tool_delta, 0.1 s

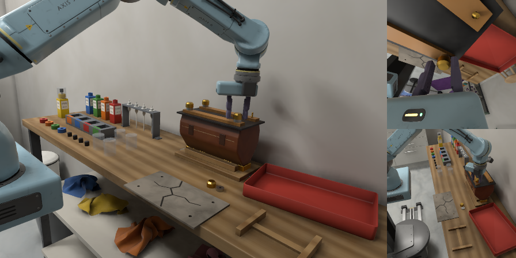R 144 165 725, 0 100 1, 100 0 3, 34. Base. Camera 350, 1 28 96, 100 -5 0

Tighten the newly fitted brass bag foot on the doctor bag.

R500500500500500503466 B500500500
